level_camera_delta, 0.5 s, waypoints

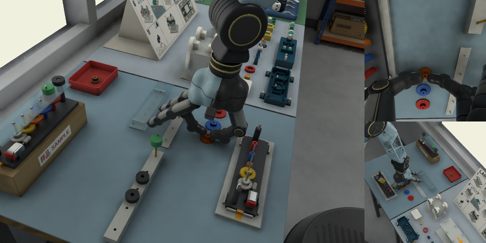R 98 489 513, -4 100 1, -94 -4 32, 6, tips 0 -16 158, 30 124 157, 0 14 161, -30 120 161. Camera 502, 5 66 75, 100 -8 0

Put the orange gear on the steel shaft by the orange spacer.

R505450492500500500494t500501498i500489509m500496497r500498501
